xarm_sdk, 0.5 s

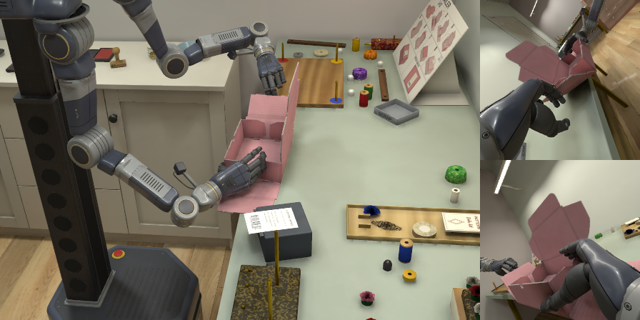R 463 -95 62, 14 98 -13, 88 -7 47, 96, tips 17 -17 121, 21 101 126, 5 102 126, -7 99 121, -27 97 106. L 512 251 70, 31 -33 -89, -13 91 -38, 31, tips 14 -24 125, 23 -69 126, 6 -69 126, -10 -40 66, -21 -39 60. Base. Camera 702 -1519 978, -14 83 -54, 99 14 -4
right.set_servo_cartesian([462.8, -95.3, 61.7, 105.1, -61.0, 158.5])
right.set_gripper_position(850)
right.move_thumb(17.0, -17.0, 121.1)
right.move_index(20.7, 100.7, 125.9)
right.move_middle(4.9, 102.4, 125.6)
right.move_ring(-7.1, 98.8, 121.3)
right.move_little(-26.6, 97.3, 105.9)
left.set_servo_cartesian([511.9, 250.9, 69.9, -156.7, 14.0, -166.2])
left.set_gripper_position(271)
left.move_thumb(14.4, -23.7, 124.6)
left.move_index(23.5, -69.4, 125.6)
left.move_middle(6.1, -69.3, 125.6)
left.move_ring(-9.9, -40.1, 66.2)
left.move_little(-21.2, -39.1, 59.6)
base.move(0.0, 0.0, 0.0)

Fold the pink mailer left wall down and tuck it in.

right.set_servo_cartesian([465.4, -95.4, 56.4, 105.8, -62.6, 157.8])
right.move_thumb(15.5, -15.8, 121.4)
right.move_index(20.7, 101.9, 125.8)
right.move_middle(4.0, 101.8, 125.6)
right.move_ring(-12.8, 97.5, 121.1)
right.move_little(-27.6, 97.4, 105.9)
left.set_servo_cartesian([516.3, 204.6, 92.3, -150.6, 13.2, -173.8])
left.set_gripper_position(278)
left.move_thumb(14.5, -23.5, 124.6)
left.move_index(23.3, -70.2, 126.0)
left.move_middle(6.1, -69.7, 125.7)
left.move_ring(-9.6, -40.2, 66.3)
left.move_little(-20.6, -39.2, 59.1)
